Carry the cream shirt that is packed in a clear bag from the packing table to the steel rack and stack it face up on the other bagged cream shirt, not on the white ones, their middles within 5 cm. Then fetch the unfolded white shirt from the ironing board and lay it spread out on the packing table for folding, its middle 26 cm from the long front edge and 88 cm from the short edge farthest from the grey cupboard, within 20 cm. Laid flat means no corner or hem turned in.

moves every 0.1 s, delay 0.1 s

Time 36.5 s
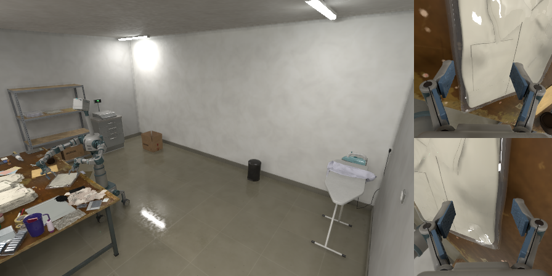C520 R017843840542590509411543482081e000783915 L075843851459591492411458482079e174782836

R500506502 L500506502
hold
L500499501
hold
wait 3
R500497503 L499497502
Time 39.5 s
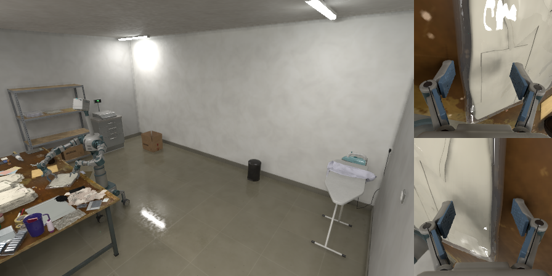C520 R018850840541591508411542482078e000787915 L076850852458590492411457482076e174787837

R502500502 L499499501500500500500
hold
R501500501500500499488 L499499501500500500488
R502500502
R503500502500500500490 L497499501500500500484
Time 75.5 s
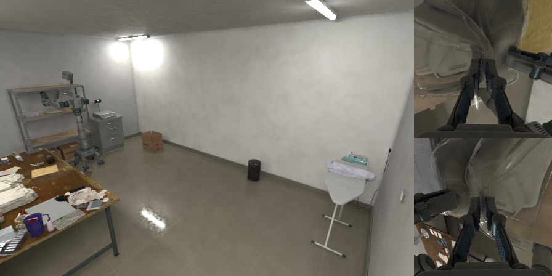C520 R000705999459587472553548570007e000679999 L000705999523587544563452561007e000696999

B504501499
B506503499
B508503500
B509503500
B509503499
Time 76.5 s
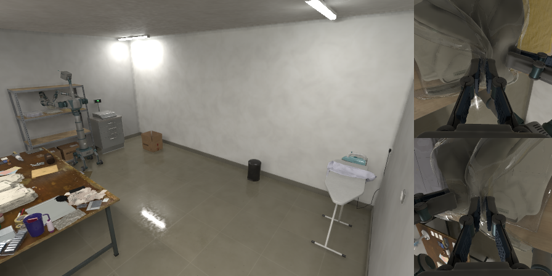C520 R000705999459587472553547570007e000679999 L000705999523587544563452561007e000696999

hold
hold
hold
hold
hold
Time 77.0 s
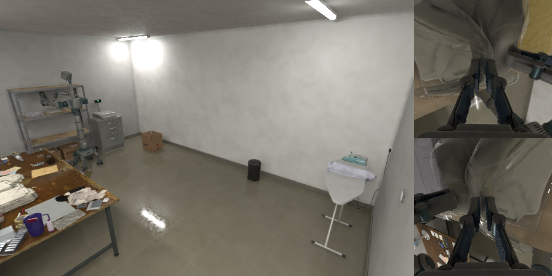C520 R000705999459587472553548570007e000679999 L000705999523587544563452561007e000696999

hold
hold
hold
R504499500500500500500 L503498500500500500500
hold
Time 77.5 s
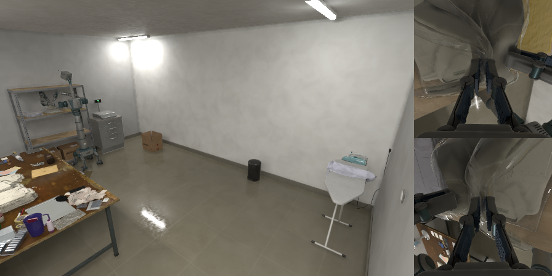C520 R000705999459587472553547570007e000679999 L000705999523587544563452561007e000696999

R503498500
hold
hold
hold
hold
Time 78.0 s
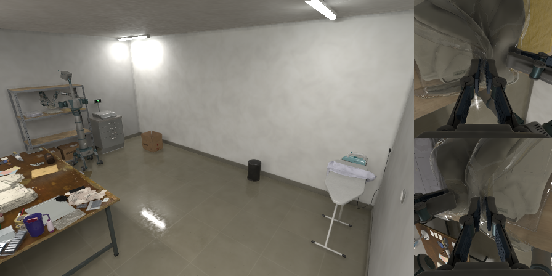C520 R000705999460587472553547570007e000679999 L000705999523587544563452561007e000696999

hold
R502502500500500500500 L502502500499500500500
R501507500500500499500 L501507500498500500500
R500515500500500497500 L500515501497500499500
R499522501500501496500 L499522501495500499500
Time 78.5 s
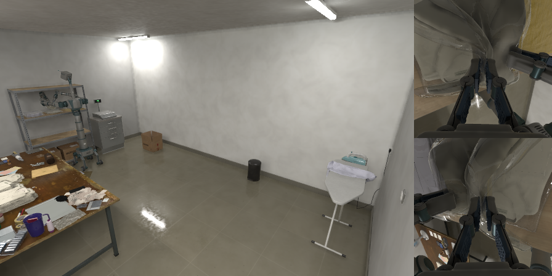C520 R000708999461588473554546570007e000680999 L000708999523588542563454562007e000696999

R499527501499501495500 L499527501495500499500
R500529501499500495500 L499529501495499499500
R502529500499500497500 L501529500496499498500
R504529500499500498500 L502528499498500498500
R505528501498500498500 L503527499498500498500
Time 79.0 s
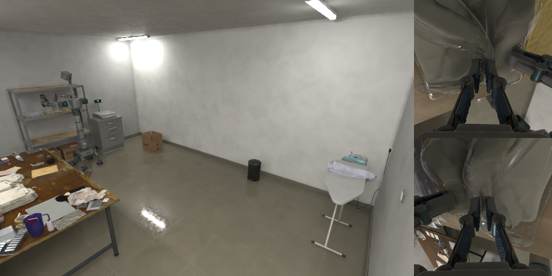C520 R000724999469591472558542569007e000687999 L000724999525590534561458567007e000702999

R505527501498500498500 L502527500
R506526502498500499500 L500526498499500499500
R508525504498500499500 L498524495499500498500
R511521509 L495521491
R515518512 L492519487499500499500
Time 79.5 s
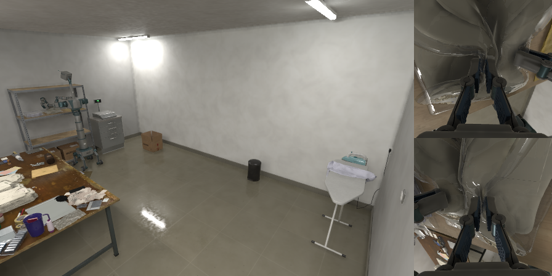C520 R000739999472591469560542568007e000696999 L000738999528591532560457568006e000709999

R518516515 L488515484
R519515517 L487514483
R517512517 L488512483
R515510514499500499500 L490509485
R512506510 L493506489
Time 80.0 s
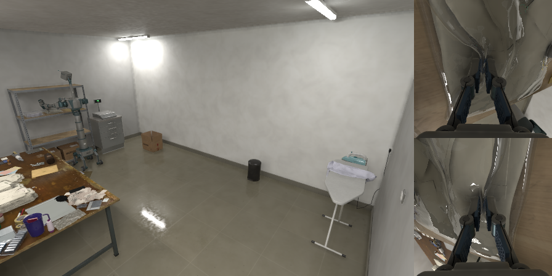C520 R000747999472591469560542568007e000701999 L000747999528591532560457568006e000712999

R508503506 L497503493
R505501503 L500500496
hold
hold
R503498501
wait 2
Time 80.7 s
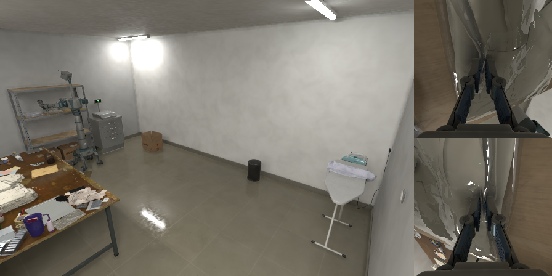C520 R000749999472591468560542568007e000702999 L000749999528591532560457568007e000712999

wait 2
L502498500500500501504
R503498501500500500517 L502498500500500501517
R504497502 L501497499
R504496502500500501538 L501496498500501500526
R505495503 L501495498
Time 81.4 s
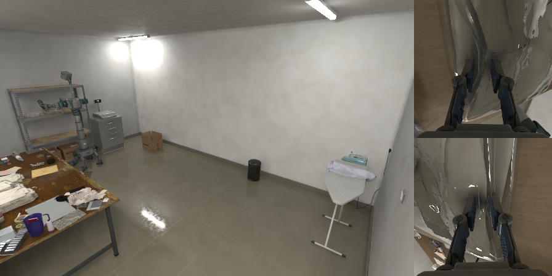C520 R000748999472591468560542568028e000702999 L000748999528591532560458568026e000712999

R505494503501500500531 L501494498500500500535
R505488501501500499500 L502489497499500501500
R506481498501500499500 L503482496
R508471496502500498500 L506471495498500502500
R509464496503500497500 L508463494497500503500
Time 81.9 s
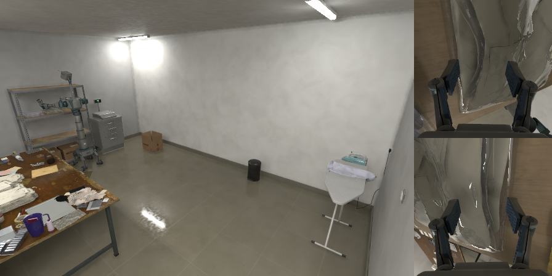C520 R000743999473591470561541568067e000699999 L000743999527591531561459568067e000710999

R509461495503500498500 L509460494497500503500
R509464495503500498500 L509464494497500503500
R507473496502500498500 L507473496497500502500
R504483498501500498500 L504483498
R503492500 L503491500
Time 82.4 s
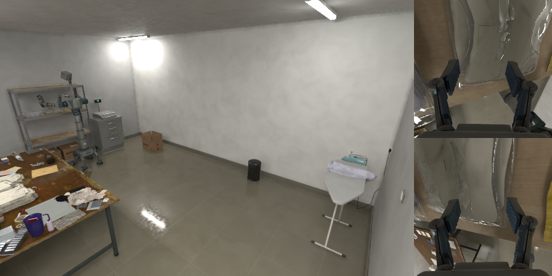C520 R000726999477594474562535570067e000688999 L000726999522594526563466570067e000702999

hold
R502498500
hold
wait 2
R503499501
L503499500
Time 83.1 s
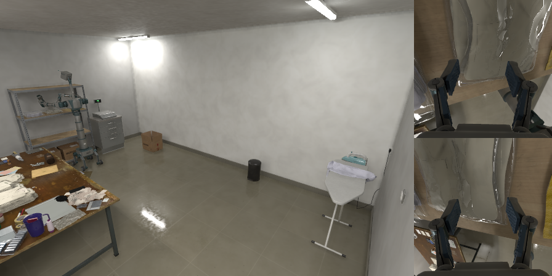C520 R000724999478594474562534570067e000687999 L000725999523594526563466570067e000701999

R503499500
L503498500
hold
hold
B497500500
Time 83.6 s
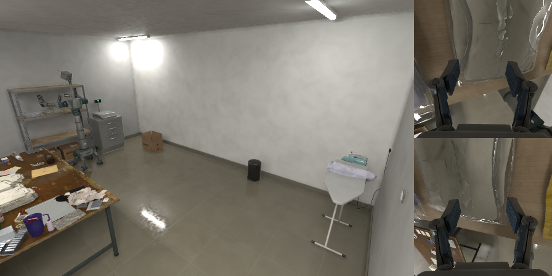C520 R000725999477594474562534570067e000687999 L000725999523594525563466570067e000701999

B487499500
B473499499
B460499499
B449499499
R508495495501500501500 B441498499
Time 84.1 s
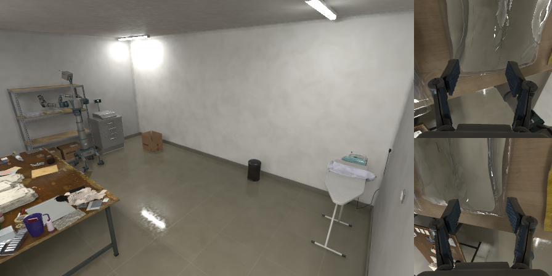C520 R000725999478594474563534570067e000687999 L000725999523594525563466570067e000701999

R505497494 B438498499
B440498498
B444498498
B452497499
B463498499
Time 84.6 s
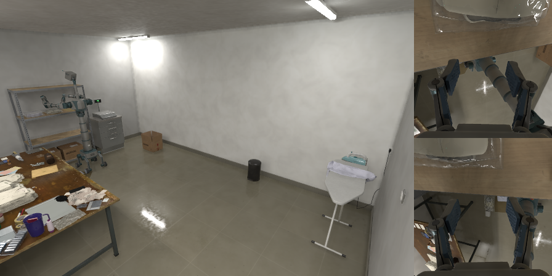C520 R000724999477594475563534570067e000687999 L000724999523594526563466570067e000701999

B477499500
B490499500
B495497498
B492493495
B484487491
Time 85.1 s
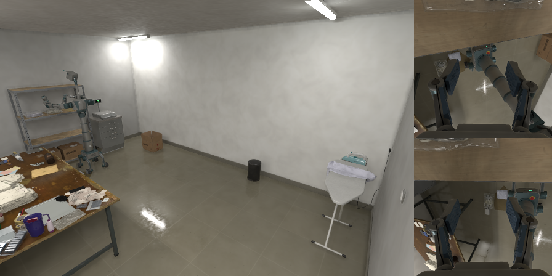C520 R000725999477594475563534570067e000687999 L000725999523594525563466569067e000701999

R509495499 B476481488
B469476485
B463471482
B458468479
B453465477
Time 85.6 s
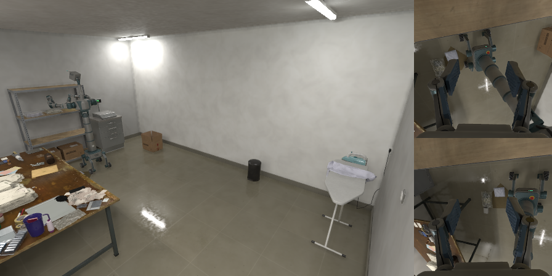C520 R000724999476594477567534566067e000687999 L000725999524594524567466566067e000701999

B450463474
B447461473
B445460472
B443459472
B444458472
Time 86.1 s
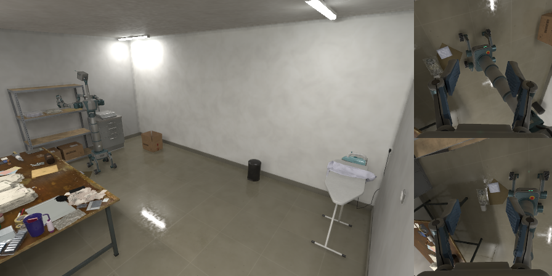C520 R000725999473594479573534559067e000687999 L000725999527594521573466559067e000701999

B445458472
B447460473
B449462475
B453465477
B458469479
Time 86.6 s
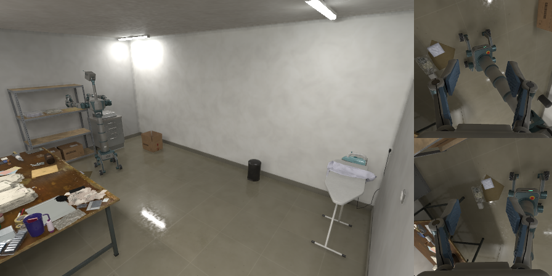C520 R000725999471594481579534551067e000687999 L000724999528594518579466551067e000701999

B464473482
B470477485
B476482488
B483487491
B490492494
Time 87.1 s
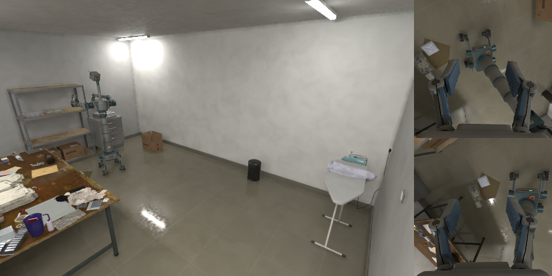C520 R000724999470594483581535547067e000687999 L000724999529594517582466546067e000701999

B496496497
B498496497
B497493494
B494487490
B491482485
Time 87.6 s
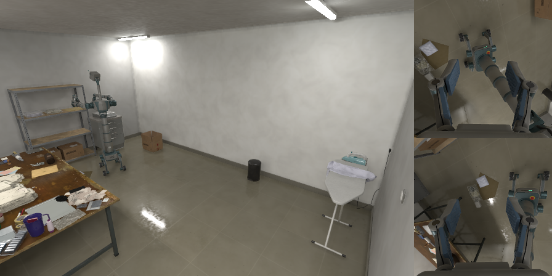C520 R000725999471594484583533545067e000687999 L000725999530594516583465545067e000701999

B489477481
B486472477
B483468473
B481465469
B479461466
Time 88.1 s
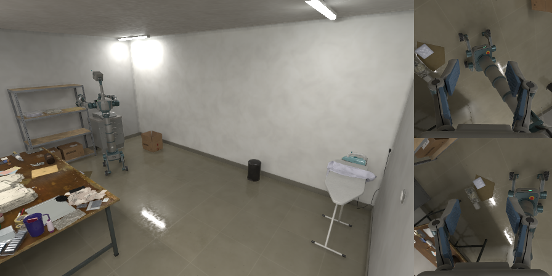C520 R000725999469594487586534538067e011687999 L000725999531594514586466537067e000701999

B477458463
B475454460
B473451456
B471447454
B469444451
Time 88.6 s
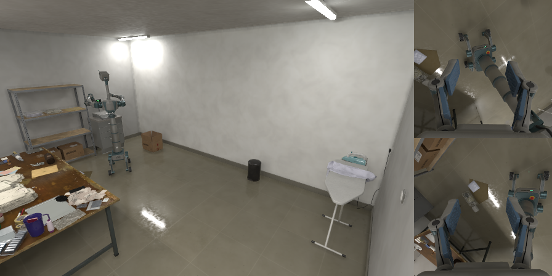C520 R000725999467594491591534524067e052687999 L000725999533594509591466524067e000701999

B468442449
B467440447
B466438446
B465437445
B464436444
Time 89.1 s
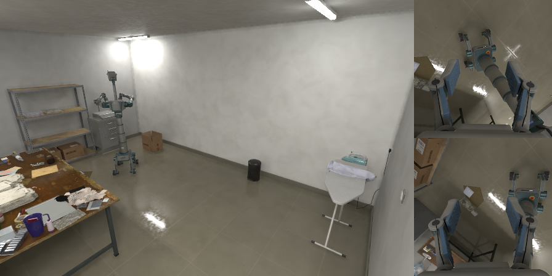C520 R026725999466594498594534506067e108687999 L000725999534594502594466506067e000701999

B464436443
B463435443
B463435443
B464435443
B465436443
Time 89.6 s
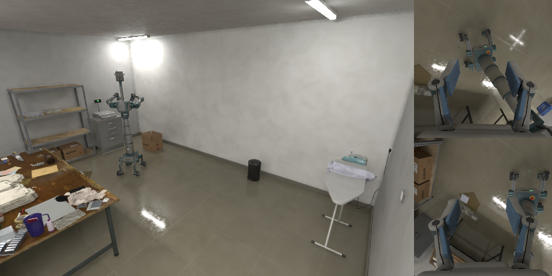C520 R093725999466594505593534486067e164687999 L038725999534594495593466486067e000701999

B465437444
B465439446
B466440448
B468442449
B470445451
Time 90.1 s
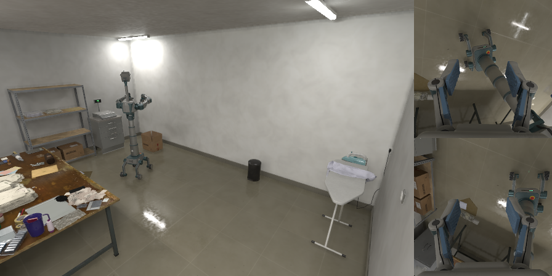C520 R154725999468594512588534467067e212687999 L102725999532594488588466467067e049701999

B471448454
B473450457
B475453460
B477457462
B479461465
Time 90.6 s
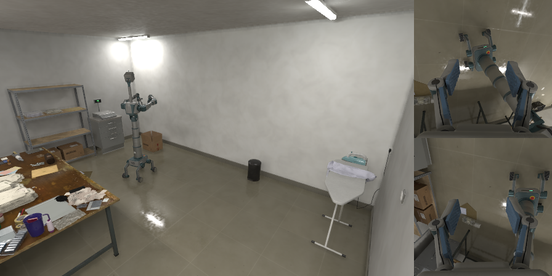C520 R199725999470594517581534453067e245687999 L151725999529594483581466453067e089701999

B481465469
B483469473
B486473477
B489478481
B491482485
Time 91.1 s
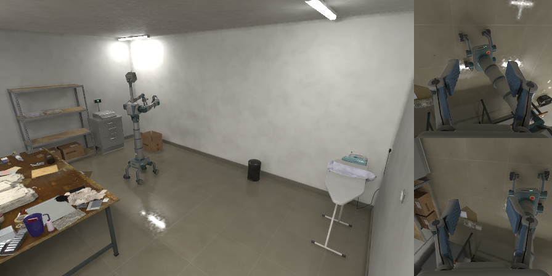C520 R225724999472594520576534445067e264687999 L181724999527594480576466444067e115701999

B493487489
B496492493
hold
B501498499
B502496498
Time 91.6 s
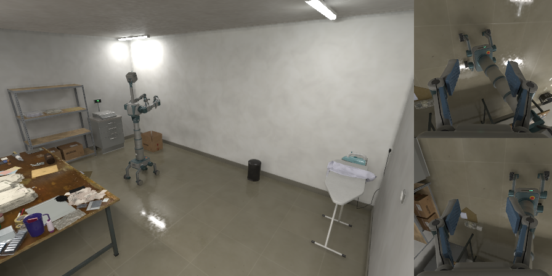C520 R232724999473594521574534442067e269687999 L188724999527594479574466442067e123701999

B504492497
B506488496
B507484494
B508480492
B510477491
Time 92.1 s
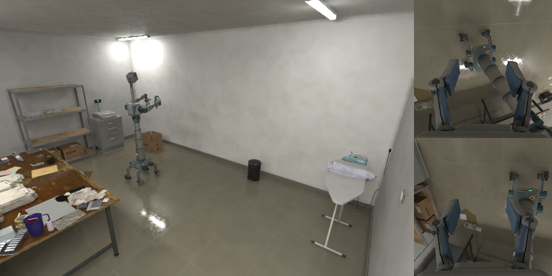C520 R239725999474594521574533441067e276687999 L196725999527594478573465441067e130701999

B511474489
B512472488
B514469487
B516466485
B517463484
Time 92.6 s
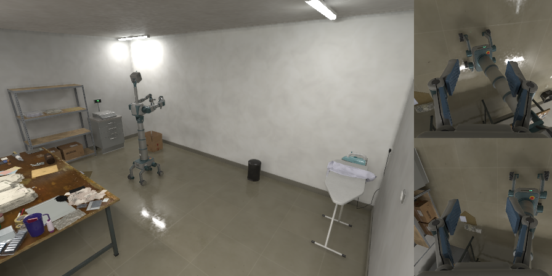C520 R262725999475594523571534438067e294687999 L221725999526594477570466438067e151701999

B517460483
B518456482
B520453480
B521451479
B522449478
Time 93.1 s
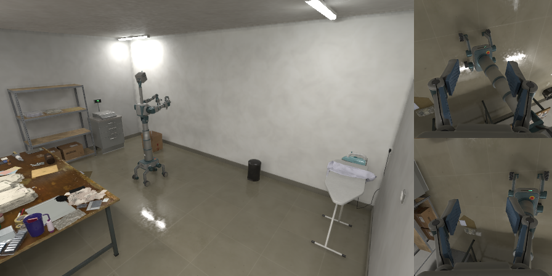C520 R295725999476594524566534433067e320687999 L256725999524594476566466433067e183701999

B523446478
B524444477
B525442476
B526440475
B526438474
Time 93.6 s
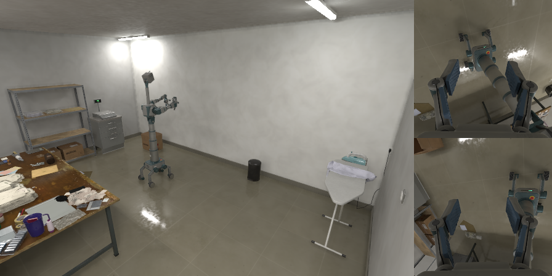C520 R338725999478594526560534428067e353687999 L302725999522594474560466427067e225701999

B526437473
B527435472
B528434472
B529433472
B529432472
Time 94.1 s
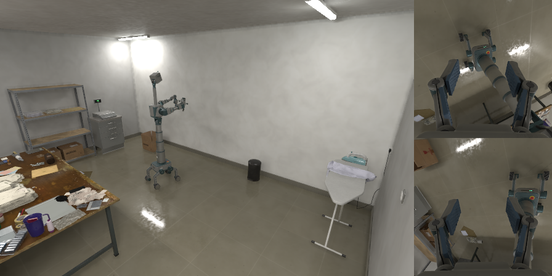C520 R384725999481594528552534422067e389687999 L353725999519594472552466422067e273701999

B529431471
B529430471
B529430471
B529430471
B530430470
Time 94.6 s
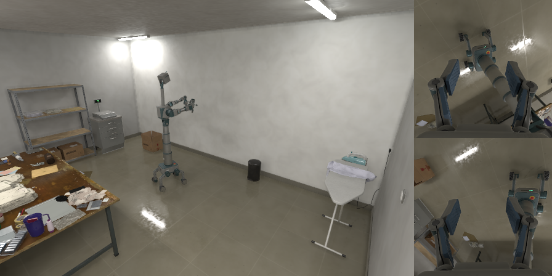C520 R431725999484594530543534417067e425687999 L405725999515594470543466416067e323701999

B530430470
B529430470
B529430471
B529431471
B529432471
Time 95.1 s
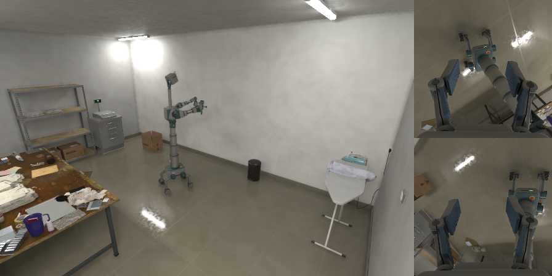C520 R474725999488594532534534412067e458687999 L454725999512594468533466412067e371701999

B528433472
B528434473
B528435473
B527436473
B526438474
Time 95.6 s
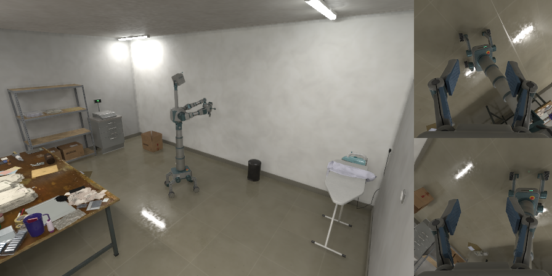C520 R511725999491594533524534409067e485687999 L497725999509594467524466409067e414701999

B525440475
B525442476
B524444476
B523447477
B522449478
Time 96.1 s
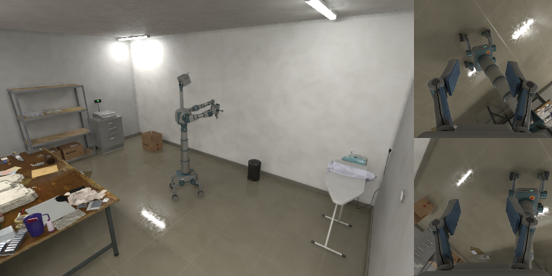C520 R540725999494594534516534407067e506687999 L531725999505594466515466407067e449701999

B521451480
L497498499 B520453481
B518457482
B517460483
B516462484
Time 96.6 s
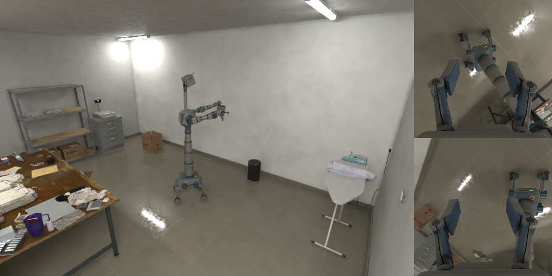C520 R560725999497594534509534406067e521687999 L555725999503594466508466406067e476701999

B515465485
B514468486
B513472488
B511475490
B510478491
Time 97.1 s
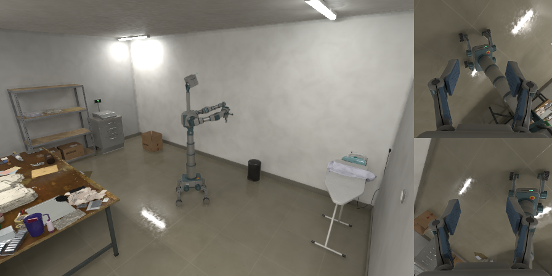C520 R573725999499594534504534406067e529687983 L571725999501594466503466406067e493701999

B508481492
B507485493
B505488495
B504492496
B502495498
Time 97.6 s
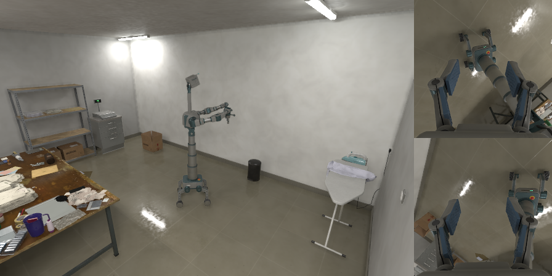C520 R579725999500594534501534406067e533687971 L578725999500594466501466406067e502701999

hold
B502498500
B506496499
B511492499
B515489499
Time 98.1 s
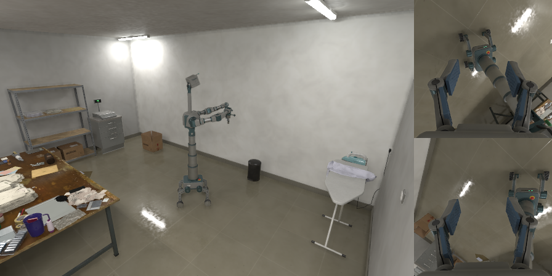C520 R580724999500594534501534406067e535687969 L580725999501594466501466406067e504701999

B519486498
B523484497
B526482497
B530479497
B533477497
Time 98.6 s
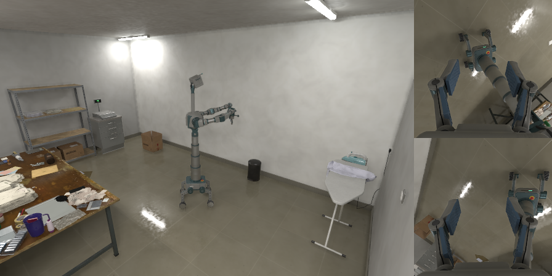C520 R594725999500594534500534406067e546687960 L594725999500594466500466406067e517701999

B537475496
B540472496
B543470496
B545468495
B548466494
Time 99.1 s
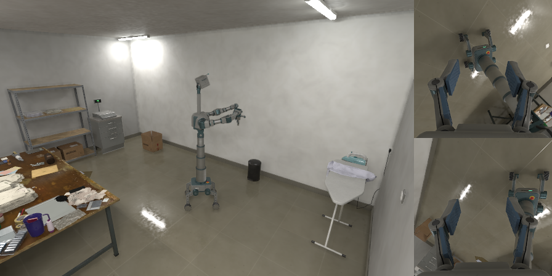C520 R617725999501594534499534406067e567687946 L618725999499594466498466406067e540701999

B551463494
B553462495
B555461494
B557460494
B558459494
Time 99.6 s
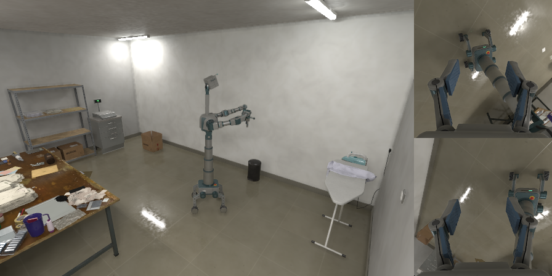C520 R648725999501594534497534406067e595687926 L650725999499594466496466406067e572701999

B559458494
B560457493
B561457493
B561457493
B561456494
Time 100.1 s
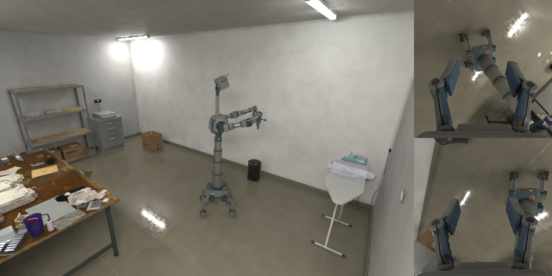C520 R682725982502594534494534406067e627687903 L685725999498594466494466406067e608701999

B561456494
B561457493
B560458493
B559458494
B557459494
